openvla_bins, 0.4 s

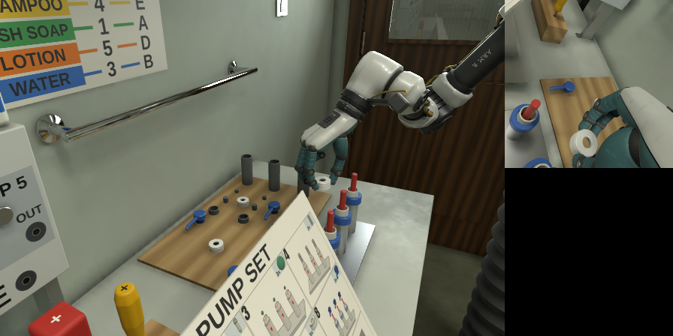R 139 25 704, 3 91 42, -96 14 -24, 25, tips 15 26 124, 24 66 125, 7 66 125, -10 43 56, -22 42 51. Base. Camera 515, -3 -90 -43

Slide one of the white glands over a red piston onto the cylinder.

129 147 80 128 128 128 26 128 128 128 128 128 128 128 128 128 128 128 128 128 128 128 128 128 128
